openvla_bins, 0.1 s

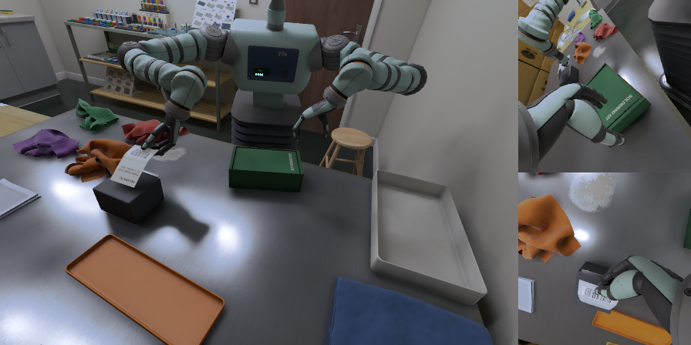R -299 -66 673, -79 56 -26, 22 65 73, 0, tips 13 38 104, 18 45 105, 4 46 105. L 154 -106 747, 8 81 59, 100 -5 -6, 61, tips 13 -2 105, 18 -77 105, 3 -76 105. Base. Camera 509, 7 -80 -59

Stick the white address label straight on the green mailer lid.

136 124 128 129 117 120 0 128 128 128 128 128 128 128 128 128 128 128 128 128 128 128 195 128 128 128 128 128 128 128 128 128 128 128 128
